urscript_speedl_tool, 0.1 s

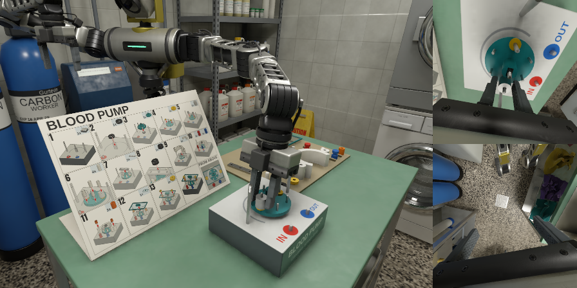R -505 126 918, 0 100 0, 96 0 -29, 110. L 100 333 479, -10 99 -10, 72 0 -69, 30. Base. Camera 440, 0 40 92, 100 -1 0

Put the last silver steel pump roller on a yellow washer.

speedl(in_tool([0.000, 0.000, 0.000, 0.00, 0.00, 0.00]), a=5) # right
rq_move(0) # right
speedl(in_tool([-0.003, 0.000, -0.018, 0.00, 0.00, 0.00]), a=5) # left
rq_move(176) # left
set_base([0.000, 0.000, 0.00])
